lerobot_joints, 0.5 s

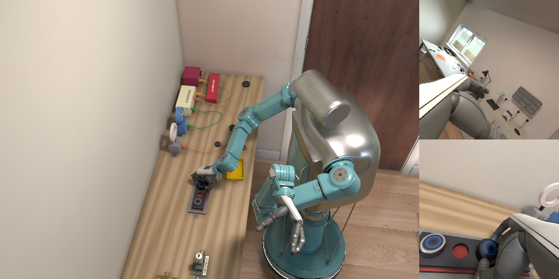R joints 50 19 -67 92 5 -88 112, 551 -100 26, 24 22 -95, 72 -70 2, 22, tips 16 21 107, 17 71 108, 6 44 63. L joints 68 -2 9 129 103 90 -109, 394 482 561, 74 66 -15, 66 -75 -4, 96, tips 15 12 123, 21 -106 124, 4 -106 125. Torso joints 317. Base. Camera 634 1013 1691, -8 -64 -77, -98 17 -4
{"right_j1.pos": 49.6, "right_j2.pos": 19.5, "right_j3.pos": -67.4, "right_j4.pos": 91.7, "right_j5.pos": 4.9, "right_j6.pos": -88.0, "right_j7.pos": 111.9, "right_grip.pos": 23, "right_thumb_x.pos": 16.3, "right_thumb_y.pos": 20.8, "right_thumb_z.pos": 107.0, "right_index_x.pos": 16.7, "right_index_y.pos": 71.3, "right_index_z.pos": 107.6, "right_middle_x.pos": 6.4, "right_middle_y.pos": 44.4, "right_middle_z.pos": 63.2, "left_j1.pos": 68.3, "left_j2.pos": -2.1, "left_j3.pos": 8.6, "left_j4.pos": 129.2, "left_j5.pos": 103.4, "left_j6.pos": 89.9, "left_j7.pos": -109.1, "left_grip.pos": 100, "left_thumb_x.pos": 15.1, "left_thumb_y.pos": 12.0, "left_thumb_z.pos": 123.1, "left_index_x.pos": 21.2, "left_index_y.pos": -105.6, "left_index_z.pos": 124.3, "left_middle_x.pos": 4.0, "left_middle_y.pos": -106.2, "left_middle_z.pos": 125.3, "t1.pos": 317.0, "forward.pos": 0.0, "left.pos": 0.0, "turn_left.pos": 0.0}

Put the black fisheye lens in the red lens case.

{"right_j1.pos": 49.4, "right_j2.pos": 19.4, "right_j3.pos": -67.5, "right_j4.pos": 91.3, "right_j5.pos": 4.6, "right_j6.pos": -87.5, "right_j7.pos": 112.0, "right_grip.pos": 28, "right_thumb_x.pos": 15.5, "right_thumb_y.pos": 16.9, "right_thumb_z.pos": 107.2, "right_index_x.pos": 16.7, "right_index_y.pos": 74.2, "right_index_z.pos": 107.8, "right_middle_x.pos": 6.4, "right_middle_y.pos": 44.4, "right_middle_z.pos": 63.1, "left_j1.pos": 68.3, "left_j2.pos": -2.1, "left_j3.pos": 8.6, "left_j4.pos": 129.2, "left_j5.pos": 103.4, "left_j6.pos": 89.9, "left_j7.pos": -109.1, "left_grip.pos": 100, "left_thumb_x.pos": 15.1, "left_thumb_y.pos": 11.9, "left_thumb_z.pos": 123.1, "left_index_x.pos": 21.2, "left_index_y.pos": -105.6, "left_index_z.pos": 124.3, "left_middle_x.pos": 4.0, "left_middle_y.pos": -106.1, "left_middle_z.pos": 125.3, "t1.pos": 317.0, "forward.pos": -0.2, "left.pos": -0.2, "turn_left.pos": 0.0}
